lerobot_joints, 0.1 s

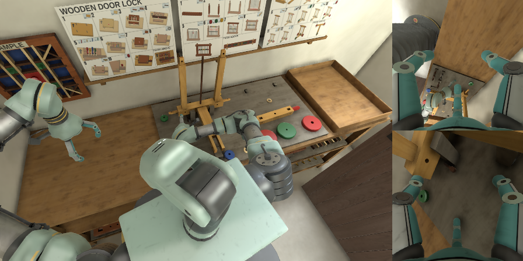R joints 54 32 -90 103 49 -109 -53, 549 -205 868, 60 -31 -74, -74 12 -66, 136, tips 0 -78 147, 68 39 147, -64 34 148. L joints 104 45 -90 106 -119 119 66, 473 228 1169, 0 0 -100, 71 70 0, 100, tips 0 58 147, 50 -29 147, -50 -29 147. Torso joints 477. Base. Camera -26 47 1780, 49 -28 -83, -47 -88 2
{"right_j1.pos": 54.4, "right_j2.pos": 31.9, "right_j3.pos": -89.6, "right_j4.pos": 102.8, "right_j5.pos": 49.5, "right_j6.pos": -109.2, "right_j7.pos": -52.5, "right_grip.pos": 96, "right_thumb_x.pos": 0.0, "right_thumb_y.pos": -77.8, "right_thumb_z.pos": 147.2, "right_index_x.pos": 68.1, "right_index_y.pos": 39.2, "right_index_z.pos": 146.7, "right_middle_x.pos": -63.7, "right_middle_y.pos": 34.1, "right_middle_z.pos": 148.5, "left_j1.pos": 103.8, "left_j2.pos": 45.3, "left_j3.pos": -90.0, "left_j4.pos": 106.0, "left_j5.pos": -118.6, "left_j6.pos": 119.4, "left_j7.pos": 65.7, "left_grip.pos": 70, "left_thumb_x.pos": 0.0, "left_thumb_y.pos": 58.4, "left_thumb_z.pos": 146.6, "left_index_x.pos": 50.2, "left_index_y.pos": -28.8, "left_index_z.pos": 147.0, "left_middle_x.pos": -50.2, "left_middle_y.pos": -28.7, "left_middle_z.pos": 147.0, "t1.pos": 476.5, "forward.pos": 0.0, "left.pos": 0.0, "turn_left.pos": 0.0}

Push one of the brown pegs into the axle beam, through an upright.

{"right_j1.pos": 55.2, "right_j2.pos": 32.5, "right_j3.pos": -88.5, "right_j4.pos": 102.4, "right_j5.pos": 53.4, "right_j6.pos": -107.4, "right_j7.pos": -54.3, "right_grip.pos": 100, "right_thumb_x.pos": 0.0, "right_thumb_y.pos": -82.8, "right_thumb_z.pos": 146.7, "right_index_x.pos": 71.0, "right_index_y.pos": 40.8, "right_index_z.pos": 146.5, "right_middle_x.pos": -76.2, "right_middle_y.pos": 44.2, "right_middle_z.pos": 144.9, "left_j1.pos": 103.8, "left_j2.pos": 45.2, "left_j3.pos": -90.0, "left_j4.pos": 105.9, "left_j5.pos": -118.6, "left_j6.pos": 119.4, "left_j7.pos": 65.6, "left_grip.pos": 71, "left_thumb_x.pos": 0.0, "left_thumb_y.pos": 58.9, "left_thumb_z.pos": 146.6, "left_index_x.pos": 50.5, "left_index_y.pos": -28.9, "left_index_z.pos": 147.0, "left_middle_x.pos": -50.5, "left_middle_y.pos": -28.9, "left_middle_z.pos": 147.0, "t1.pos": 476.4, "forward.pos": 0.0, "left.pos": 0.0, "turn_left.pos": 0.0}
